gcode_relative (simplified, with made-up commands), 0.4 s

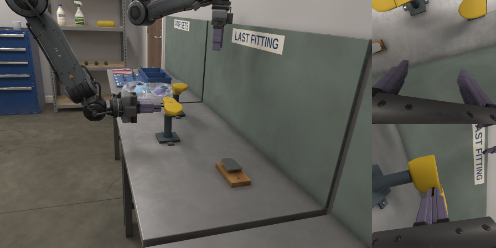R 175 -48 930, 89 45 -3, 5 -3 100, 3. L 354 122 1133, 0 0 -100, 0 100 0, 94. Base. Camera 426 -983 1243, -15 92 -36, 98 17 5

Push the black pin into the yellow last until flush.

T1 G91 G1 X6.8 Y3.7 Z0.0 A0.0 B0.0 C0.0 S0.2
